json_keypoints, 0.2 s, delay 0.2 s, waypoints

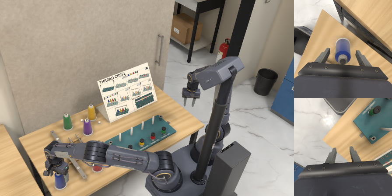R 395 -333 181, -1 0 -100, 64 77 0, 43. L 442 571 76, 0 0 -100, 86 51 0, 85. Base. Camera -525 847 1436, 58 -51 -64, -62 -78 7
{"right": {"points": [395.3, -332.9, 300.6, 374.6, -356.6, 180.7, 414.7, -308.7, 180.5]}, "left": {"points": [442.0, 571.2, 196.0, 487.3, 598.0, 76.1, 397.0, 544.8, 75.9]}, "base": [0.0, 0.0, 0.000]}

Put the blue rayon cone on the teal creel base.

{"right": {"points": [395.3, -333.0, 300.6, 374.6, -356.7, 180.6, 414.7, -308.7, 180.5]}, "left": {"points": [442.4, 571.0, 196.2, 470.2, 587.4, 76.1, 414.0, 555.0, 76.2]}, "base": [0.8, -0.4, -0.001]}
